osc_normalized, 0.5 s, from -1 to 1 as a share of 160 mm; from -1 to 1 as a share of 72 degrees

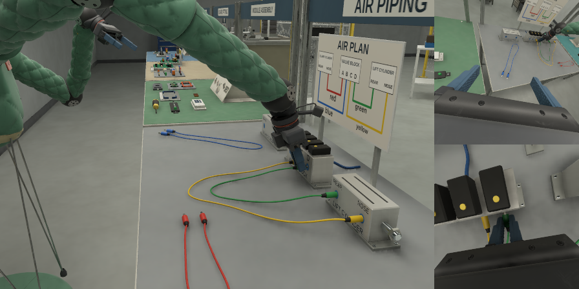R 778 -723 52, 33 -12 -93, -36 -93 0, 12. L 577 61 320, 53 -66 -53, -72 -69 13, 110. Camera 102 -1423 434, 48 81 -32, 86 -51 0

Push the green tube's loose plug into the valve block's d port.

[0.050, -0.020, 0.001, 0.000, 0.000, 0.000, 1.00, -0.003, 0.001, 0.001, 0.000, 0.000, 0.000, -1.00]
